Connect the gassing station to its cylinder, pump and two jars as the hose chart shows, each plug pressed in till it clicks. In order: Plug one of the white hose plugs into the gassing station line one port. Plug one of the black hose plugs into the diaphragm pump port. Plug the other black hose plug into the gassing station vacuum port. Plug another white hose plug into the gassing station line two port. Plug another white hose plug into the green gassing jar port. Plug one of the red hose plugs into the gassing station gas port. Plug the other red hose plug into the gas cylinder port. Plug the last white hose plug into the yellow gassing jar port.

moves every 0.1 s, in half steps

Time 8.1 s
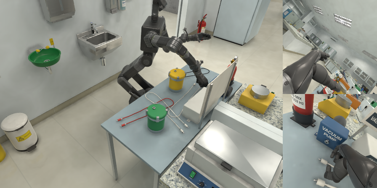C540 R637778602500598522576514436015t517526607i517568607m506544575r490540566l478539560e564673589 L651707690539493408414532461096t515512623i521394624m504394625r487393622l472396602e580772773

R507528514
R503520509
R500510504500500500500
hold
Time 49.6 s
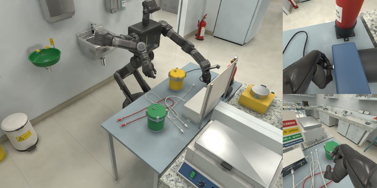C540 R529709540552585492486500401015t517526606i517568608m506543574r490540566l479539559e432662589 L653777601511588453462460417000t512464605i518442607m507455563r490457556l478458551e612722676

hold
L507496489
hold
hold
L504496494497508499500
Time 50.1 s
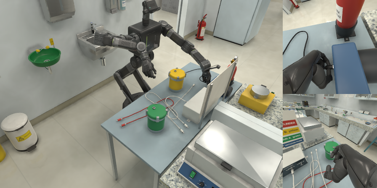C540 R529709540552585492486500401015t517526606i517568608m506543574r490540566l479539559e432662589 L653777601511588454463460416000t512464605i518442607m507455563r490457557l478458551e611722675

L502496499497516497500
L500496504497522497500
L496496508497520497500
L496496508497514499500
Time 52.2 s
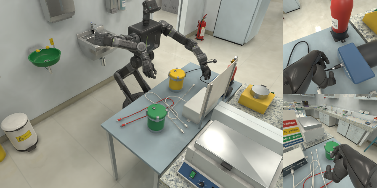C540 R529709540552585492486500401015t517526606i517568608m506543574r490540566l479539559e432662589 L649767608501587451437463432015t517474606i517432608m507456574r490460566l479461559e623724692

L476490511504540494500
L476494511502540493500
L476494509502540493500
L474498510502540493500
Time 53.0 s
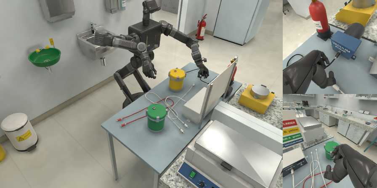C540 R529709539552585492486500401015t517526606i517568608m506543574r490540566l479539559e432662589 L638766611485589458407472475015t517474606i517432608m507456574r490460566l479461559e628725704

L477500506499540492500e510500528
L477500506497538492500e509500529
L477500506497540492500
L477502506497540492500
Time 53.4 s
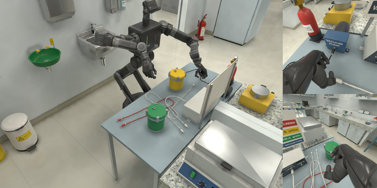C540 R529709539552585492486500401015t517526606i517568608m506543574r490540566l479539559e432662589 L633766612479590462402478502015t517474606i517432608m507456574r490460566l479461559e630725710

L479504506495540493500
L479504506495540493500
L479506506496538495500
L481508505496538495500
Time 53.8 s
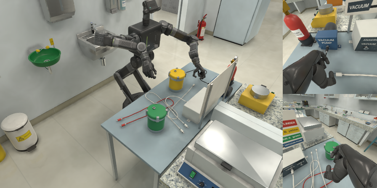C540 R529709539552585492486500401015t517526606i517568608m506543574r490540566l479539559e432662589 L628768613473590467406483530015t517474606i517432608m507456574r490460566l479461559e631725715

L484510504494538496500
L489510504493536494500e505496524
L493512505494530496500e505494519
L494512502495524498500
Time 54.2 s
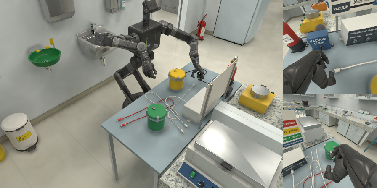C540 R529709539552585492486500401015t517526606i517568608m506543574r490540566l479539559e432662589 L625770614469590471416488552015t517474606i517432608m507456574r490460566l479461559e631725720

L499516503497518499500
L501512502497512499500
hold
hold
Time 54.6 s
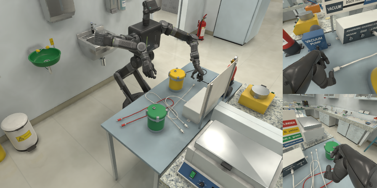C540 R529709539552585492486500401015t517526606i517568608m506543574r490540566l479539559e432662589 L625773614467590472421489560015t517474606i517432608m507456574r490460566l479461559e631725721

hold
L493510494
L486522484
L482534479
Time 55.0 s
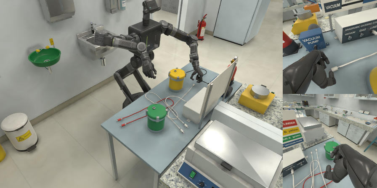C540 R529709540552585492486500401015t517526606i517568608m506543574r490540566l479539559e432662589 L623776611467590472421489560015t517474606i517432608m507456574r490460566l479461559e631727719

L487536481
L489536487
L493532494
L497524499
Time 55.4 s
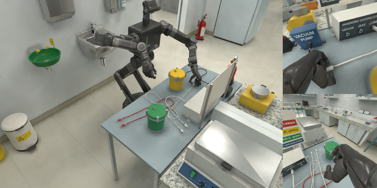C540 R529709539552585492486500401015t517526606i517568608m506543574r490540566l479539559e432662589 L621783609467590472421489560015t517474606i517432608m507456574r490460566l479461559e628731716

L501516502t500498500i500503500
L501510502t500496500i500505500
L500508500t500496500
Lt500497500i500505500
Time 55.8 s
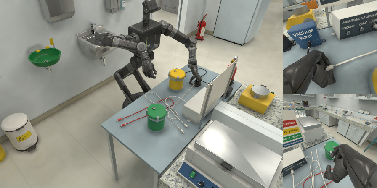C540 R529709539552585492486500401015t517526606i517568608m506543574r490540566l479539559e432662589 L622785608467590472421490560009t517471606i518437607m507457574r490460566l479461559e627732716

Lt500498500i500504501
Lt500498500i500504501
Lt500497500i500504501
Lt500497500i500504501
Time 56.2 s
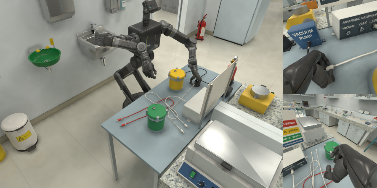C540 R529709539552585492486500401015t517526606i517568608m506543574r490540566l479539559e432662589 L622785608467590472421490560004t517468607i518441608m507456574r490460566l479461559e627732716

Lt500498498i500503499
Lt501489494i502510494m500500497r500500498l500499498
Lt503481489i504516489r500500497l501500497
Lt503480488i504517488m500500497r500500497l501500497
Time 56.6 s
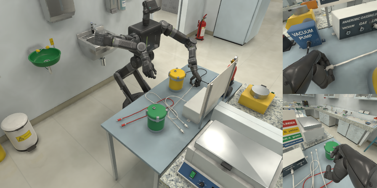C540 R529709539552585492486500401015t517526606i517568608m506543574r490540566l479539559e432662589 L621785608467590472421490560001t518466605i519443607m507456572r490460564l479461557e627733716

Lt503479488i504519488m500500497r500500497l501499497
Lm500500497r500500497l501499498
L498494507500494500500m500500497r500500497l500500498
L493478511500486500500m500500497r500500497l500500498
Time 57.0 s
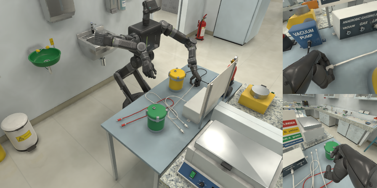C540 R529709539552585492486500401015t517526606i517568608m506543574r490540566l479539559e432662589 L621785609468590471419490558001t518466606i519442608m507456568r490460560l479460554e627733716

L484470521501478502500t502482489i504518487m500500497l500500498
L473472536501470502500t501486492i503515490m500500497r500499497l500499498e501502515
L462482548500464500500t500491495i502511493m500500497l500499498e498510518
L460486553500462500500t501488494i503513492m500500497r500499498
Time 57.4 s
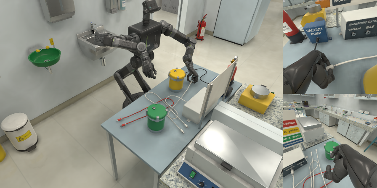C540 R529709539552585492486500401015t517526606i517568608m506543574r490540566l479539559e432662589 L615780616475590465409490539001t518466606i518442608m507456564r490459557l479459551e627734719

L457492552500464500500t501486493i503515491m500499498r500499499l500499499
L459496551500464500500t502484491i504517489
L457498552500462500500t502482489i504518487r499498499
L459500551500462500500t502480488i504520485
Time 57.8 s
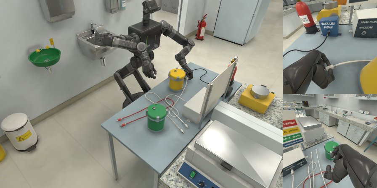C540 R529709539552585492486500401015t517526606i517568608m506543574r490540566l479539559e432662589 L607779626485590459402490515001t518466606i519443608m507455562r490458556l478458551e624739720

L459504549500464500500e479528491
L462510546501464502500
L470518535501470502500i504520485
L482526521502478499500
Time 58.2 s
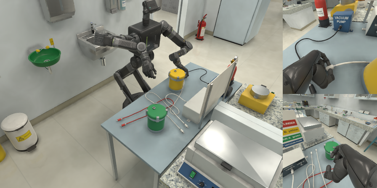C540 R529709540552585492486500401015t517526606i517568608m506543574r490540566l479539559e432662589 L601782633494590457401489492001t518466606i519443608m507455562r490457556l478458551e620745719

L493522509502488499500t501484491i503517488m500499500
L500512504t501488494i502513491m500499499r500499499l500499499
Lt501492496i502510494
L501500502
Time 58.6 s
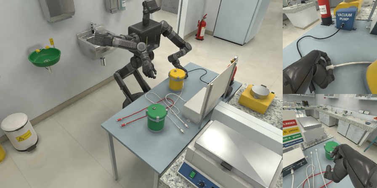C540 R529709540552585492486500401015t517526606i517568608m506543574r490540566l479539559e432662589 L600784634496590457401490488002t517466606i521443608m507454562r490456555l478457550e618748718

Ll500500501
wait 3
L503500501
hold
hold
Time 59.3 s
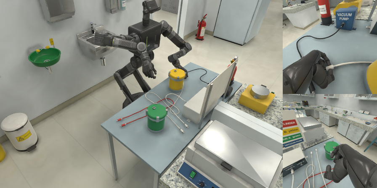C540 R529709540552585492486500401015t517526606i517568608m506543574r490540566l479539559e432662589 L600784634495590457401490488002t517466606i520443608m507454562r490456555l477458551e618748718

hold
Lt501496498i500505497
Lt500499500i500501500
Lt500501500i500499500
Lt500502500i501499500
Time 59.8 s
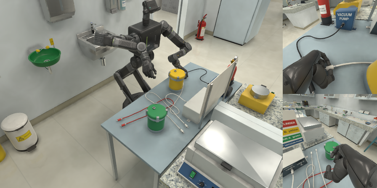C540 R529709540552585492486500401015t517526606i517568608m506543574r490540566l479539559e432662589 L600784634495590457401490488004t517467607i519441609m507454562r490456555l477458551e618748718

Lt500503500i500498499
Lt500503500i500497499m500500501r500500501
Lt500507500i499491499m500501505r500501502l501502503
Lt500505500i498493500m500501506r500502506l501502505
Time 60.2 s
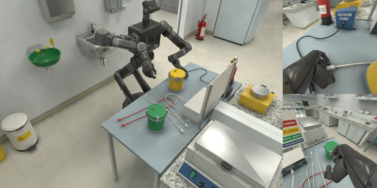C540 R529709540552585492486500401015t517526606i517568608m506543574r490540566l479539559e432662589 L600784634495590457401490488010t517471607i519437607m507455563r490457556l478458551e618748718

Lm500500506r500502507l501503504
Lm499500506r500501504l501501504
Lm499501505r500500502l500500503
Lm500501504r500500502
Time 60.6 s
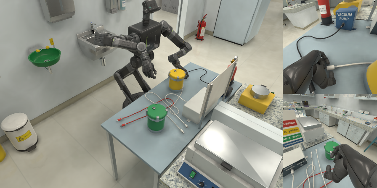C540 R529709540552585492486500401015t517526606i517568608m506543574r490540566l479539559e432662589 L600784634495590457401490488015t517475607i518432608m506456571r490459562l478460557e618748718

L500498500m500501503l500500502
L501496502r500500502
L500490504
L500482506r500501501
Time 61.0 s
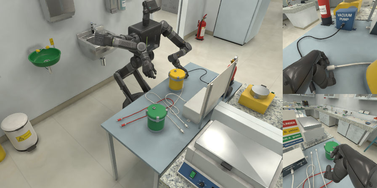C540 R529709540552585492486500401015t517526606i517568608m506543574r490540566l479539559e432662589 L600783634495590457401489488015t517475607i518432608m506457574r490459565l478460559e618748718

L499472509r500501501
L500464513l501500501
L499460513e512486498
L499460513e511484496
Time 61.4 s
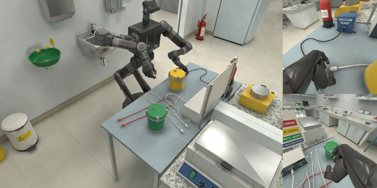C540 R529709540552585492486500401015t517526606i517568608m506543574r490540566l479539559e432662589 L600776636495590457401490488015t517475607i518432608m506457574r490460566l479461560e619746718

L500468511e509488497
L501478508
L501488504
L501494502
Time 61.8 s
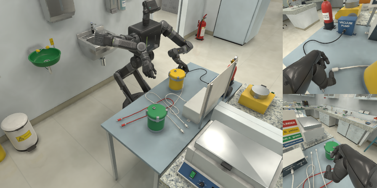C540 R529709540552585492486500401015t517526606i517568608m506543574r490540566l479539559e432662589 L600773638495590457401489488015t517475607i518432608m506457574r490460566l479461560e621744718

L501498502
hold
hold
L500480506
L500464511500504500500
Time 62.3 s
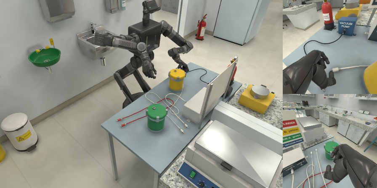C540 R529709540552585492486500401015t517526606i517568608m506543574r490540566l479539559e432662589 L600770638495590457401490488015t517475607i518432608m506457574r490460566l479461560e621744718

L499464515499516498500
L500480517499528498500
L499490522499536498500
L498494522499538496500e523468557
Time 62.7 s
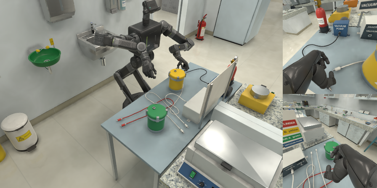C540 R529709540552585492486500401015t517526606i517568608m506543574r490540566l479539559e432662589 L599766642489590459401491508015t517475607i518432608m506457574r490460566l479461560e624740724

L498498522499540496500
L498500522499540496500
L498502522499540498500
L499500522499538498500
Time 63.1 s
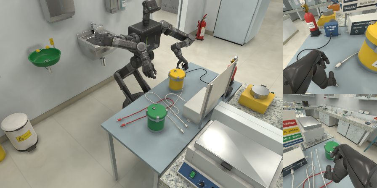C540 R529709540552585492486500401015t517526606i517568608m506543574r490540566l479539559e432662589 L598767646480591463407494535015t517475607i518432608m506457574r490460566l479461560e628734736

L499502520499538496500
L499502520497538497500
L499504520497540499500
L500504517497540499500
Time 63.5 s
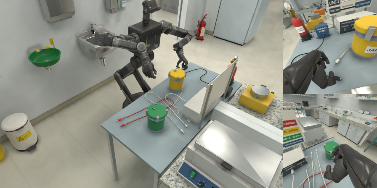C540 R529709540552585492486500401015t517526606i517568608m506543574r490540566l479539559e432662589 L597767650472591468419496559015t517475607i518432608m506457574r490460566l479461560e628727749

L499506515497538499500
L499508515497538499500e500464540
L500510513497538497500e502464533
L502512510497538497500e502470527
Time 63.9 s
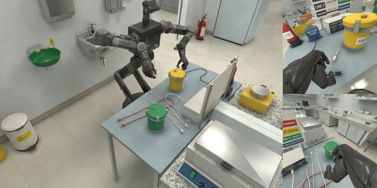C540 R529709540552585492486500401015t517526606i517568608m506543574r490540566l479539559e432662589 L596769653466591475438499579015t517475607i518432608m506457574r490460566l479461560e628720757

L501514508497534499500
L501514504497528499500
L501514502498520501500
L500514500498514501500
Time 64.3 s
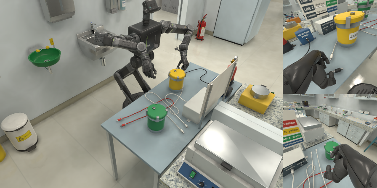C540 R529709540552585492486500401015t517526606i517568608m506543574r490540566l479539559e432662589 L596772654462591480453500588015t517475607i518432608m506457574r490460566l479461560e628717759

L503510501500508500500
hold
hold
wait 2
L501500504 B500499499
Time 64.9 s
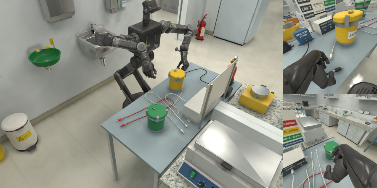C540 R529709540552585492486500401015t517526606i517568608m506543574r490540566l479539559e432662589 L597773654462591481455500590015t517475607i518432608m506457574r490460566l479461560e628717759

L503500508 B501498497
L504498511500498500500 B501497496
L507498514 B501496494
L509498518500496500500 B501495493
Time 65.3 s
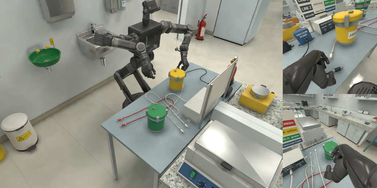C540 R527709539552585492485500401015t517526606i517568608m506543574r490540566l479539559e430662589 L597773654462591481456500590015t517475607i518432608m506457574r490460566l479461560e628716759

L510500522 B502494492
L512500526500496500500 B502493491
L514500527500496500500 B502492489
L516498531500494500500 B503491488
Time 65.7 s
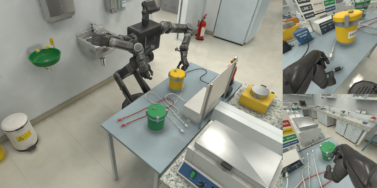C540 R521709536552585490482500402015t517526606i517568608m506543574r490540566l479539559e426662589 L596774654462591481455500590015t517475607i518432608m506457574r490460566l479461560e626714759

L517498534500494500500 B503491487
L518498536500494500500 B503490486
L519500540500494500500 B503489484
L520500544500494500500 B503487483
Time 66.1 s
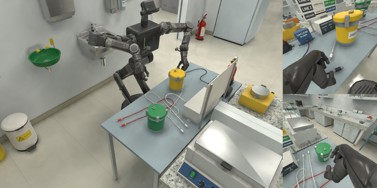C540 R513709532551585488478500402015t517526606i517568608m506543574r490540566l479539559e420662589 L597773654463591481455501589015t517475607i518432608m506457574r490460566l479461560e624709758

L520500544500494500500 B503487482
L521498546500494500500 B504486481
L522500549501492502500 B504486481
L526500552501492502500 B504485480
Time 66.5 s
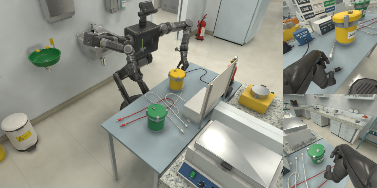C540 R502709527551585486473500404015t517526606i517568608m506543574r490540566l479539559e412662589 L596773654462591481456501590015t517475607i518432608m506457574r490460566l479461560e620701756

L526500554500492500500 B504485479
L525500557500492500500 B505484478
L527500556500490500500 B505484477
L527500556500490500500 B505484477
